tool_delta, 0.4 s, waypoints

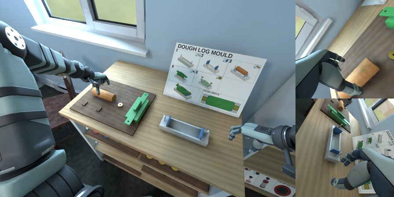R 320 442 197, 0 100 1, -56 -1 83, 44, tips 12 11 104, 20 67 105, 5 67 105, -9 34 56. L -239 481 527, 0 100 1, -42 1 -91, 51, tips 13 4 105, 13 -82 105, 6 -36 62, -8 -34 55. Base. Head 24 47. Camera 1400, 0 73 68, 100 0 0

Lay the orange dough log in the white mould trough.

R500500500500500500500t500499500i500500500m500500500r500500499 L479499514500500500499t500500500i500500500m500500499r500500500 B500500500 E498501
